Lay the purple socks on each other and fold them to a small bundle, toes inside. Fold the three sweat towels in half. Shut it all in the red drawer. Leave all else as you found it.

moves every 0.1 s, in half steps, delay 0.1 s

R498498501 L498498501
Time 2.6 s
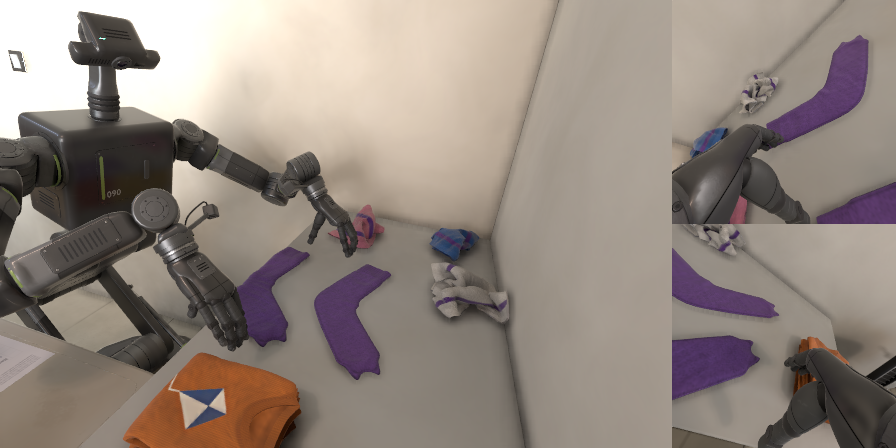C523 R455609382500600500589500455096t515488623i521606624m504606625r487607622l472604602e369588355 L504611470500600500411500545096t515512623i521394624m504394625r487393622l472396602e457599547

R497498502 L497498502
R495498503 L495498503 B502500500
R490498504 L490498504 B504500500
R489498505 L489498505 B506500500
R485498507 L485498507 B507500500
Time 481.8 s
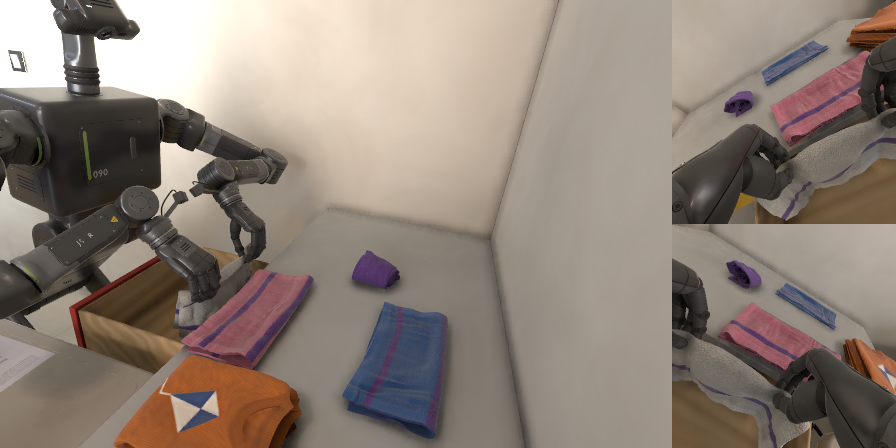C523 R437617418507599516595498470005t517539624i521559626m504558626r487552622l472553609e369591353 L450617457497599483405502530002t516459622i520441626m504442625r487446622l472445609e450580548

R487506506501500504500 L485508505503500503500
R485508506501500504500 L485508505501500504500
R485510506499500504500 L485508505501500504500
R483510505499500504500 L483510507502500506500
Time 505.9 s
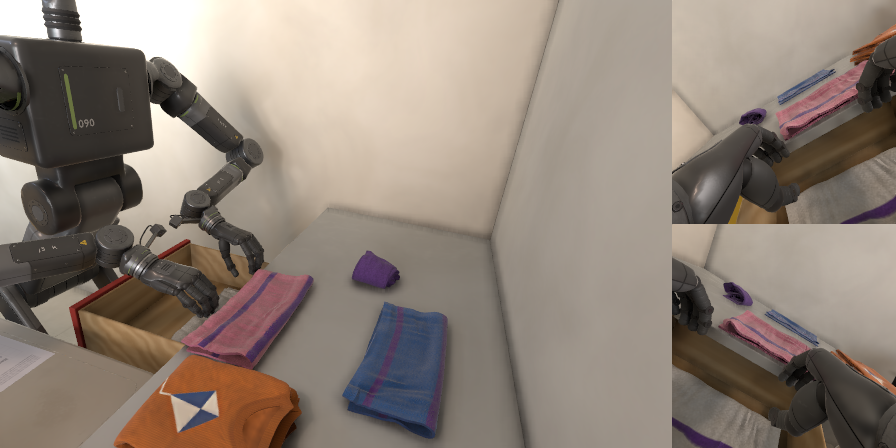C523 R437625416542591504588461473039t515520624i521574625m504574626r487574621l473576609e339582364 L449625457532591472412539527039t515480625i521426625m504426625r487426622l473424609e429574552

R505460494506500513500 L503462495502500514500
R509460489504498513500 L509460489504500513500e526478495
R519458480504500513500 L520458482504500513500e533476484
R531456472504500513500 L531458470504502513500
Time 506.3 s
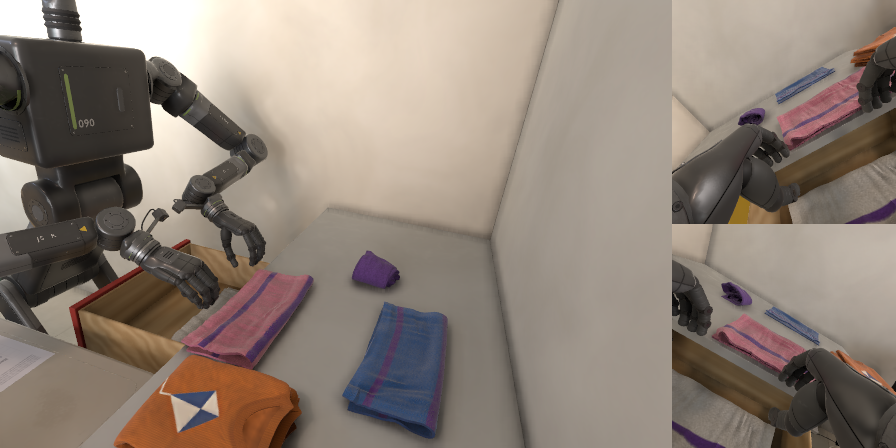C523 R438618414534594508591470472039t515520624i521574625m504574626r487574621l473576609e344579360 L451618455524594475409531527039t515480625i521426625m504426625r487426622l473424609e434570551

R542458465504500513500 L541458463504500513500
R550460458504500513500 L552458458504500513500
R555464455504500513500e548460478 L556464456504500513500
R555472455504500513500e546460480 L556472456504500513500
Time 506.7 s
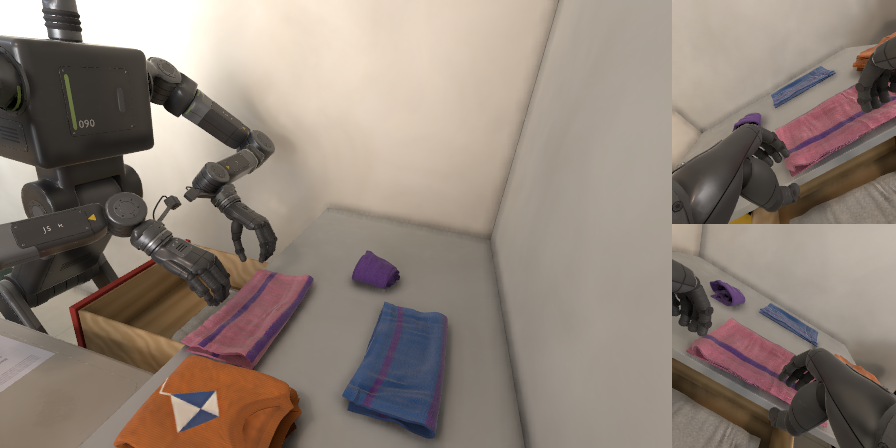C523 R447610407525596510593479471039t515520624i521574625m504574626r487574621l473576609e353572356 L460610447514596477406521529039t515480625i521426625m504426625r487426622l473424609e441565544

R556478456504500513500 L556478456504500513500
R555490459503500512500 L555488459503500512500e527480457
R555496459505500509500 L557496458503500510500e522482456
R557502458503500510500 L557502458503500510500e519486453
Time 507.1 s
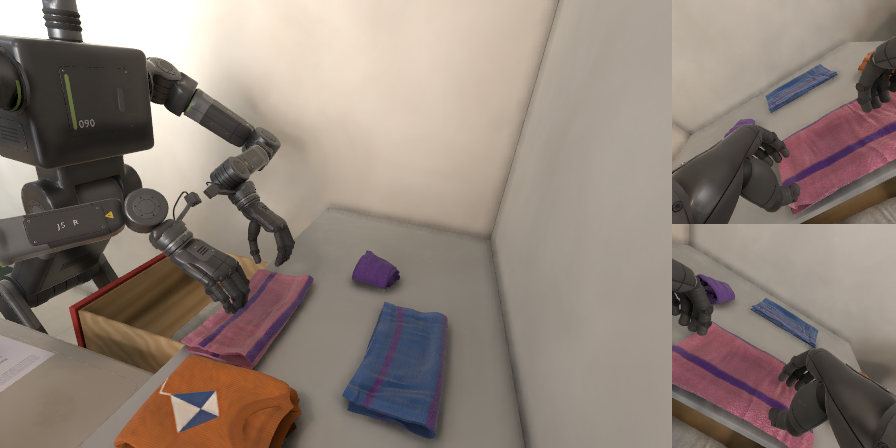C523 R458608398516598513595488471039t515520624i521574625m504574626r487574621l473576609e361566354 L471608439506598480405512529039t515480625i521426625m504426625r487426622l473424609e446561535

R558504456503500510500 L558504458502500508500e515488452
R555508461502500508500 L555506461502500508500e513490452
R550508464502500506500 L550508464502500508500e510490455
R540510472502500506500 L540508472502500506500
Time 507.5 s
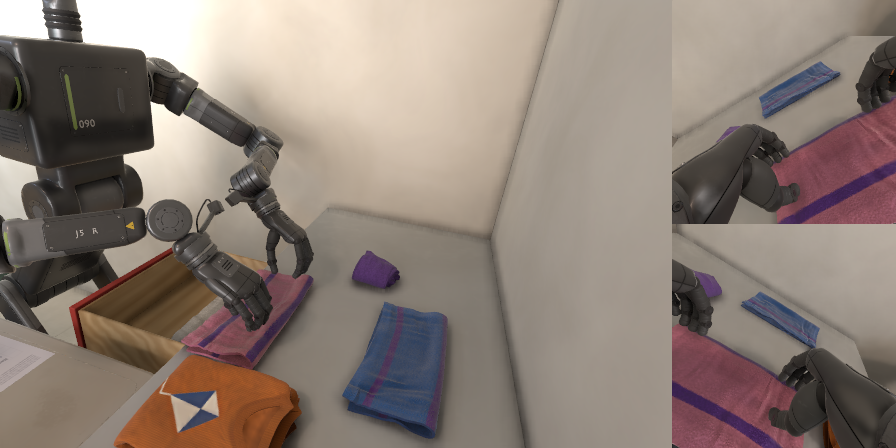C523 R469610390510598515595495471039t515520624i521574625m504574626r487574621l473576609e369563356 L482610430500598482405505529039t515480625i521426625m504426625r487426622l473424609e449559526

R531508478502500506500 L531510478502500506500
R519512488502500506500 L521512487
R515512494 L515512494501500504500
R509514495501502502500 L509514495
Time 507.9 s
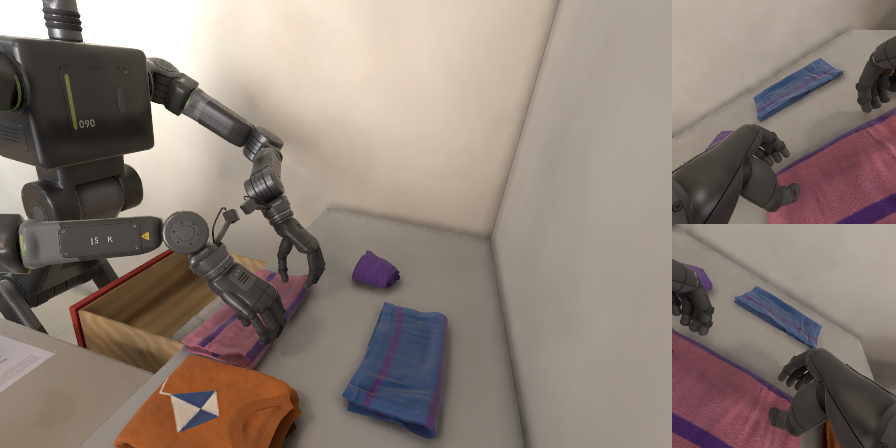C523 R474612386506598516596499471039t515520624i521574625m504574626r487574621l473576609e373562358 L487613427496599483404501529039t515480625i521426625m504426625r487426622l473424609e449559521

R507514496 L505514496
R503516497501500502500 L504516499
R502514499 L502514499
R501508502 L501508502
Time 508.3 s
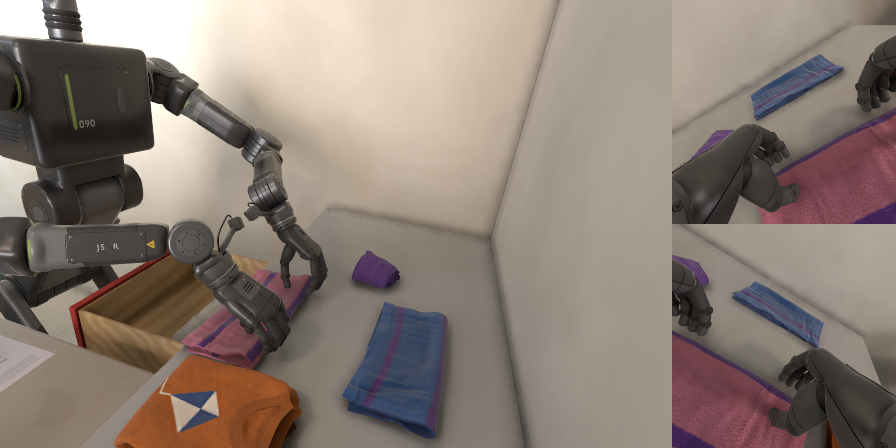C523 R476616386505598517596500471039t515520624i521574625m504574626r487574621l473576609e375563359 L489616426496599483404501530039t515480625i521426625m504426625r487426622l473424609e448560519

L499502502501500502500
hold
hold
L498498501
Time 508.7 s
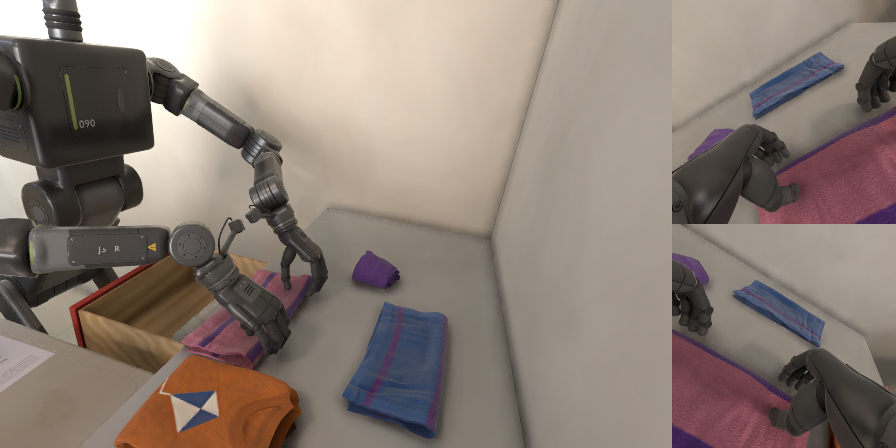C523 R476616386505598517596500471039t515520624i521574625m504574626r487574621l473576609e375563360 L488616426495599484404500530039t515480625i521426625m504426625r487426622l473424609e448560519

hold
hold
R496496501 L496498501
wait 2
L497496503
hold
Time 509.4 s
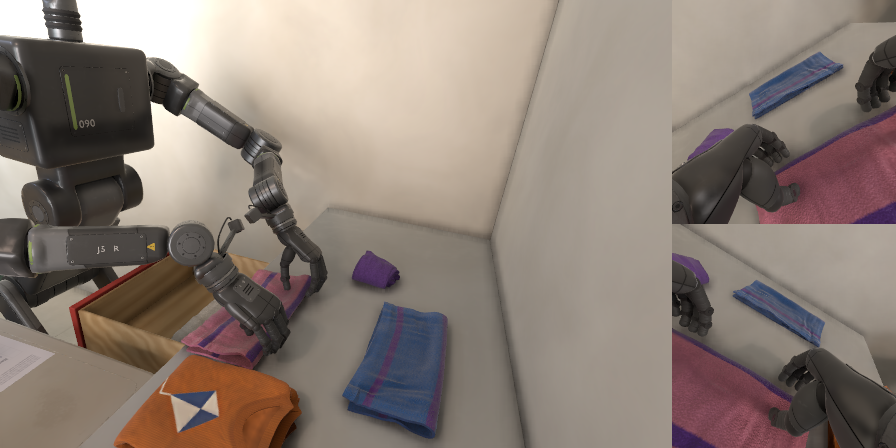C523 R475616386505598517596500471039t515520624i521574625m504574626r487574621l473576609e374563359 L488616426495599484404500530039t515480625i521426625m504426625r487426622l473424609e448560519

hold
R499500502 L500500500
R499504502 L500504500
R499508502 L498508501
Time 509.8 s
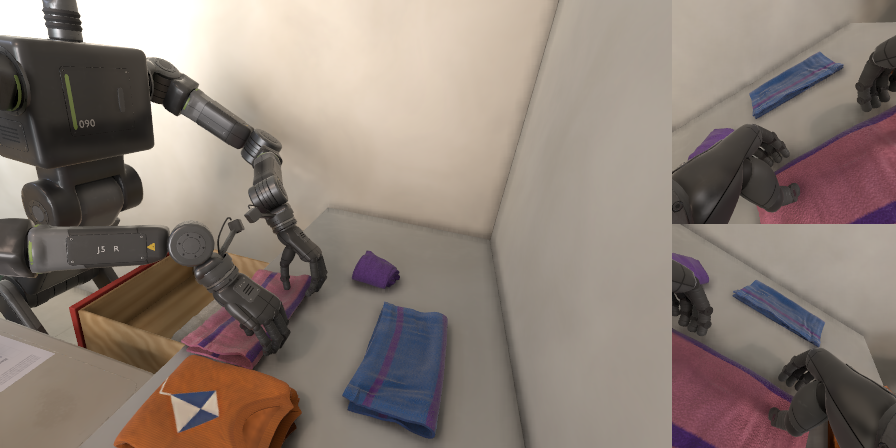C523 R476617386505598517596500471039t515520624i521574625m504574626r487574621l473576609e374563360 L488617426495599484404500530039t515480625i521426625m504426625r487426622l473424609e448560519

R499508502 L499510502
R499510502 L499510502
R499510502 L501510502
R501510502 L501510502498500499500
